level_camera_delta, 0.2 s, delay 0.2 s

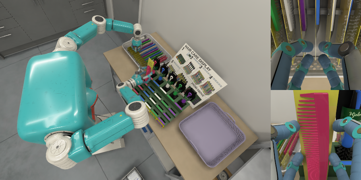R 113 750 528, 77 4 63, 42 72 -55, 63, tips 0 -38 123, 38 0 123, 0 39 122, -38 0 123. L 43 905 890, 1 100 -1, 98 -1 -20, 16, tips 0 15 123, 14 0 123, 0 -14 123, -14 0 123. Base. Camera 981, 3 89 46, 100 -4 0

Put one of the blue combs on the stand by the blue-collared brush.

R500508500500500500486t500523492i467500487m501468489r531500487 L498509498500500500501i500500499m500500500r500500499 B500500500
